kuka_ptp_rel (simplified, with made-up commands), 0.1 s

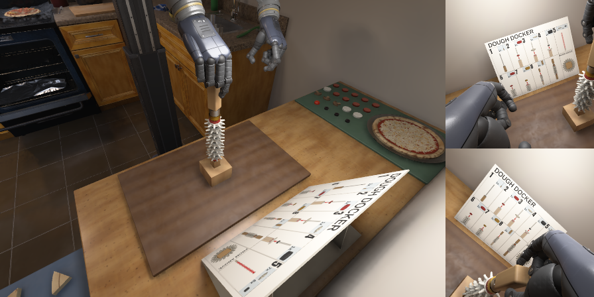R joints 17 109 -108 96 68 -61 84, 521 -10 350, 0 0 -100, 99 10 0, 21, tips 15 21 124, 15 72 125, 6 43 74, -10 40 66, -21 39 59. L joints 79 81 -100 120 63 -44 56, 440 192 315, 0 -41 -91, -100 0 0, 30, tips 16 -16 107, 16 -78 108, 6 -44 74, -10 -40 66, -22 -39 59. Torso joints 742. Base. Camera 878 -225 584, -57 39 -72, 55 84 2

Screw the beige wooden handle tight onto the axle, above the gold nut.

R: PTP_REL {A1 -0.30, A2 0.01, A3 0.00, A4 -0.15, A5 0.05, A6 -0.59, A7 0.68}
R: GRIP(17.1)
R: SET_index({index_x 0.1, index_y -1.1, index_z 0.6})
